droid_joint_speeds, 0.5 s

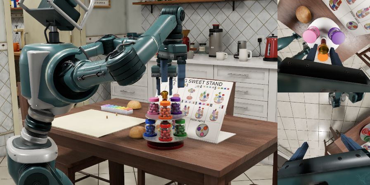R joints 131 76 -99 113 -67 114 -139, 339 -362 370, -1 0 -100, 0 100 0, 110. L joints 102 22 -97 79 101 -89 -67, 523 88 241, 1 -1 -100, 83 -56 1, 42. Torso joints 363. Base. Camera -233 -1522 575, 36 92 -18, 93 -37 -2

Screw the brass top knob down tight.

[0.00, 0.00, 0.00, 0.00, 0.00, 0.00, 0.00, 0.00, 0.08, -0.01, -0.13, 0.00, 0.09, 0.08, 2.04, 0.62, 0.002, 0.000, 0.000, 0.000]
